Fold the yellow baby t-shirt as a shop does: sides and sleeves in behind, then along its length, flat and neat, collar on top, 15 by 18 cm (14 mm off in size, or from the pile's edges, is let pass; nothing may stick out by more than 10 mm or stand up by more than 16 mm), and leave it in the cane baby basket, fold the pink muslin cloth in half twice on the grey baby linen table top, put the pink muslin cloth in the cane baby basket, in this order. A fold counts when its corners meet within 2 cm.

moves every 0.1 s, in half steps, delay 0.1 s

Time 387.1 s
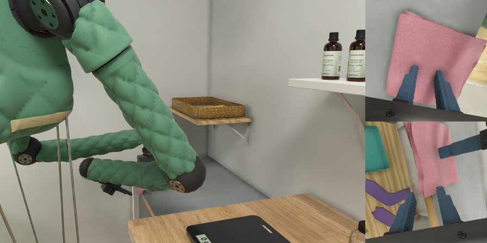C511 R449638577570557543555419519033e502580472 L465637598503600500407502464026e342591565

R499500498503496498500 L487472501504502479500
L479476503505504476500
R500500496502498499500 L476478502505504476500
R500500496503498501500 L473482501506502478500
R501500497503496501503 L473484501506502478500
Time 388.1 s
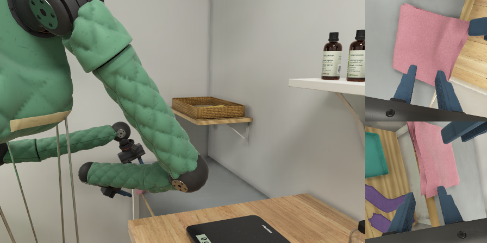C511 R448639577568553550552416518036e504580471 L453629600541591508414541469030e313591559

R502502499504496495503 L471502498507502475500e442494475
R502502499503496498500 L471504498508502477500
R500502500505496497500 L473504497507502475500
R500500500505496497500 L476504498507502475500
R499500498504496495504 L478504498509502474500
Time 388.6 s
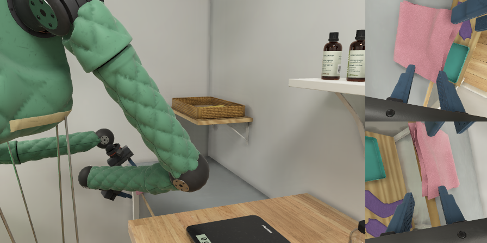C511 R448640578568549555548414516039e504579471 L446630600559579512425560474035e296589552

R502500499504496495500 L483508498509504474500
R502502499 L487512498508504473503
R503502498503498496500 L491516500508502473500
R504502500503498496503 L493522499507500475505e480494488
R507500501 L497524499507502475500e485494497
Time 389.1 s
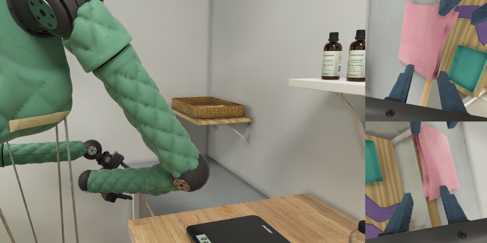C511 R449641578568545558545412515046e505579471 L442633601576563516440578480040e284586547

R509500500502498499500 L501528497507502475500e488490511
R512500500 L508526502508500477500
R516500505501500497500e509490508 L516524505506500483500
R526500509501500497500 L527516508505500488500
R533500509502500499504 L533506509503500494500
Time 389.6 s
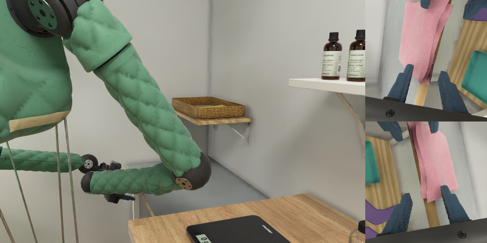C511 R452641579569543559543411515046e506578471 L444640602586547518455588485040e282584549

R531500506 L532498507
R520496503500500500497 L520496503
R510496501 L509496500
hold
hold
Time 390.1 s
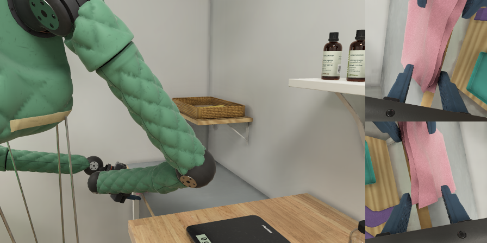C511 R457642581569543559543411515047e509576471 L450641603587545518457589486040e287585551

hold
hold
hold
hold
R501494497500500500496 L503496496500500500503
R500492496500500500489 L503494498500500500492
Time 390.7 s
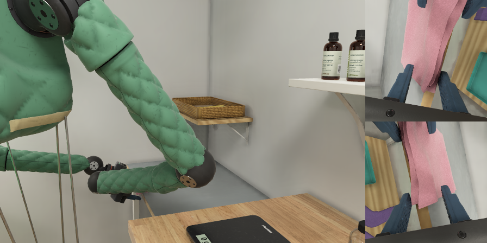C511 R457642581569543559543411515047e509576471 L450641603587545518457589486040e287585551

R498492497 L501494497
R496494497501500502492 L496494497500500500482
R495494496
R495494496500500500490 L498494497500500500493
R495494496502500499490 L498496497
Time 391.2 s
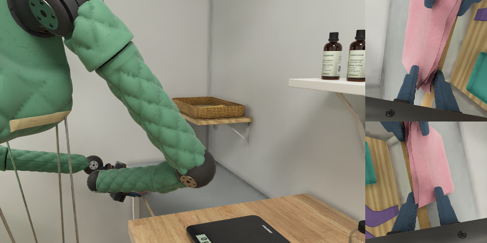C511 R457641580568543559543411515019e509576470 L449641603587545518457589485018e286585551

R496494497502500499492 L498496497500500500492
L498496497
R499498498500500500497 L498496497502500499497
R498500497 L498500497
L498500497500500500504
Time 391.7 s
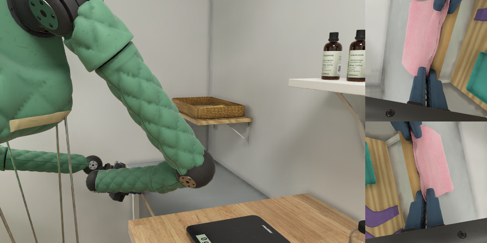C511 R456640580569543559543411514004e509576470 L449640603587545518457589486004e286585551

R498498497
hold
R501498497500500500495 L501498497500500500495
R501498497
L498498497
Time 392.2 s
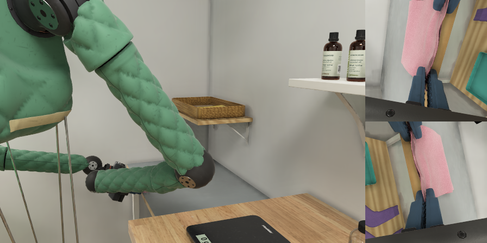C511 R456640580569542559543411514003e508577470 L449641603587545518457589485006e286585551

L498496497
hold
hold
hold
R501492497497500504500 L502490499500500504500
R501482497496500509500e513490502 L503482498498500508500
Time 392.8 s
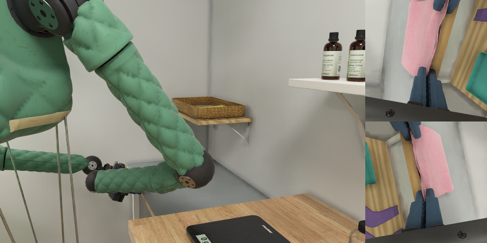C511 R456640580569542559543411514003e508577470 L448641603587545518457589485003e285585551

R503472498496500514500e522486499 L505470497496500514500e517514486
R504464500495500516500 L506464499495500516500e521514488
R507456501493500520500 L509458500493500520500e526512497
R513452502492500523500 L510454501492500523500e532508512
R515454503492500523500 L514452504492500523500e538508522
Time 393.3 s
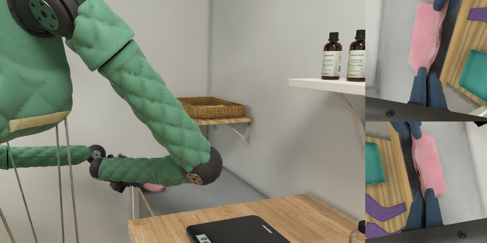C511 R457632580562555556555418519003e514573469 L450633603580557516445582481003e288587548

R516456505493500525500 L516454505493500525500e543506531
R518456504493500525500 L519454505493500525500e549504539
R521454504492500523500 L521454504491500526500e552502544
R524454505492500523500 L521456504492500523500e556500546
R522454506494500522500 L524452505491500521500e559498547
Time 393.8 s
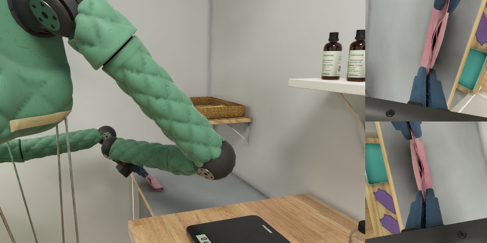C511 R461621582549570552570433524003e522568465 L454622605566574511430567476003e298588555

R524452505495500519500 L525450507493500520500e561496548
R526446506494500517500 L526446506495500519500e562494550
R525442507494500517500 L524444505495500516500e560492549
R522442506494500515500 L522440506494500515500e559492547
R517440506495500512500 L520436507494502515500e558490545
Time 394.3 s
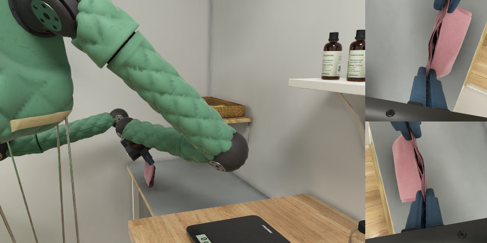C511 R468609584536580548581447527003e530561463 L460609607554584507420553473003e311587566

R518432508497500511500 L517432506495502512500
R516432507497500511500 L515432506496500509500
R516430507498500508500 L514428508498500508500
R511428508 L512428509
R509426508499500503500 L510426510499500503500e544486533
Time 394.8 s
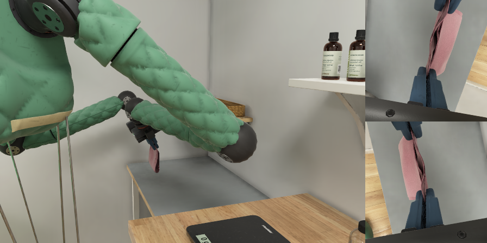C511 R472592587529584546585455528003e535555464 L465592610546589504415545472003e323584576

R506426510499500503500 L508428509499500503500e542486529
R506426510499500503500 L506424510499500503500e544482533
R504426511 L503426510499500503500
R502426512499500503500e511470533 L503428510499500503500
R501432511 L503432510
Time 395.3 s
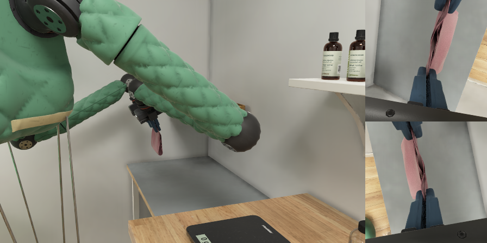C511 R474573590527585546586457529003e538549469 L467574613544590504414543471003e331580584

R502440508 L502440508
R500456504 L501452506
R499468503 L499468503
R500482500 L498480501
R499492498
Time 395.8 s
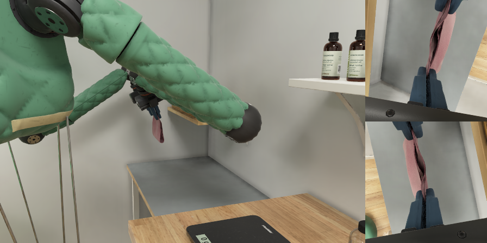C511 R474562592527585545586458529003e540544475 L467562615544590503414543471003e336575590

hold
L501498497
hold
hold
hold
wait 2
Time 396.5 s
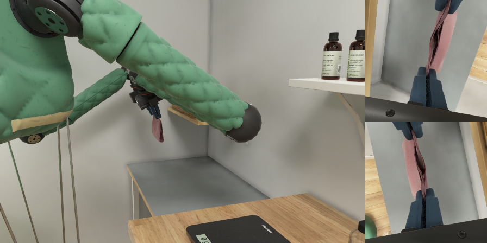C511 R474562592527585545586458529003e540544475 L467562615544590503414543471003e336575591

R500486500 L498486501
R500472504 L500472504e522494511
R500456509 L500456509e530488517
R502446512 L502446512e533480523
R505432518 L504432519e537470532
R505430520 L505428520e527454552
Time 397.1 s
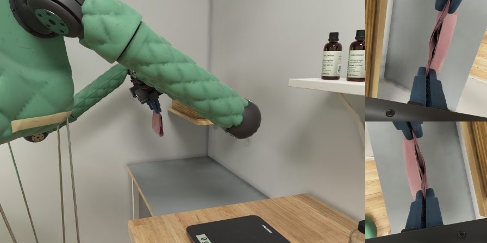C511 R475554594527585545586458529003e541541479 L468555617544590503414543471003e340573593

R506428522 L507426521e510430575
R508428523 L508428523e499416583
R510426526 L510428526e513426568
R516432528 L514432529e519432558
R519434530 L519432530e522430554
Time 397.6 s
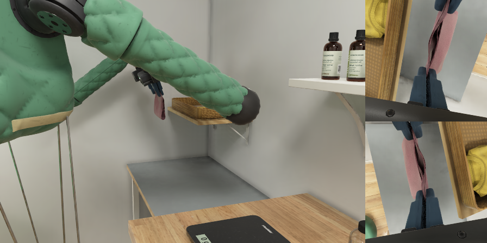C511 R477537601527585545586458529003e542533488 L470537624543590504414542471003e342557609

R523434533 L523434533e528436546
R524442535 L527442535
R531446538 L530444541
R536452544 L533450543
R538458547 L539460545
